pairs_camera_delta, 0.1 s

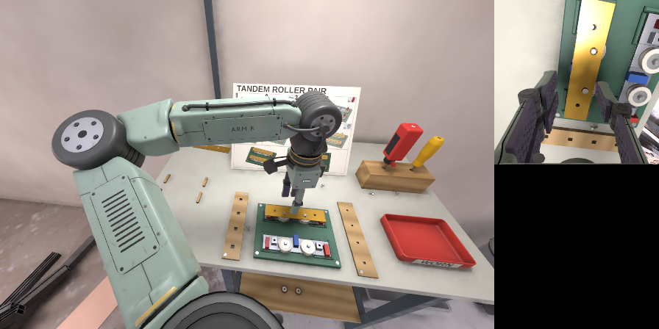R 121 94 494, 0 74 68, 4 67 -74, 44. Base. Head -18 43. Camera 486, 0 -74 -68

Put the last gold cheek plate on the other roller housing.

position x=-27 y=-19 z=+14 rotation rx=+0.0 ry=-15.6 rz=-14.3 | base forward=+0 left=+0 turn_left=+0.0
